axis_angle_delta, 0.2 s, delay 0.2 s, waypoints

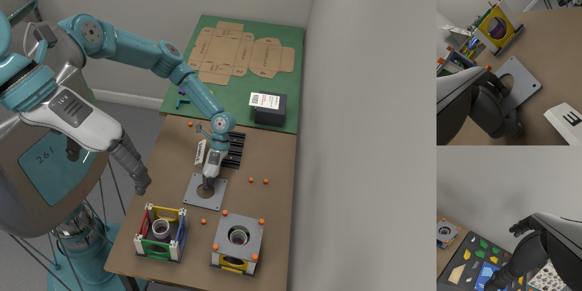R 413 -138 592, 0 0 -100, 100 0 0, 96, tips 15 -12 123, 21 106 124, 4 106 125. L 402 275 -4, 0 0 -100, -16 99 0, 15, tips 17 -25 107, 18 -67 108, 6 -44 70. Base. Camera 663 -356 997, -23 61 -76, 92 39 3

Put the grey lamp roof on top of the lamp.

right position: 0.0 0.0 0.0; rotation: -0.06 0.81 -0.59 0.1
left position: 0.0 -0.1 3.1; rotation: -0.61 -0.77 -0.19 0.3; gripper: 0.1; thumb: 0.0 -0.7 -0.2; index: 0.1 0.8 -0.3; middle: 0.0 0.0 -0.5
base: 0.0 0.0 0.0
